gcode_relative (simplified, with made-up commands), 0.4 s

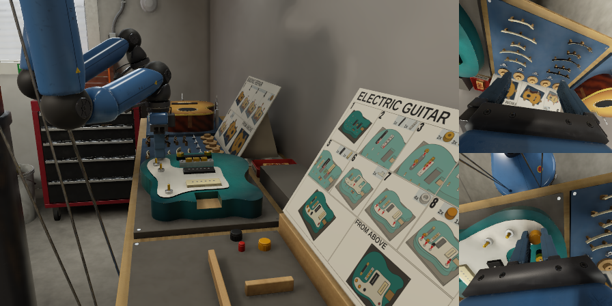R 312 26 949, 0 0 -100, 14 99 0, 24. L 351 286 1056, 37 0 -93, 0 100 0, 94. Base. Camera 151 -1036 1260, 32 90 -28, 94 -33 1

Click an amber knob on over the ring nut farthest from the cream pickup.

T1 G91 G1 X0.1 Y0.1 Z2.0 A-0.4 B0.3 C0.0 S34.9
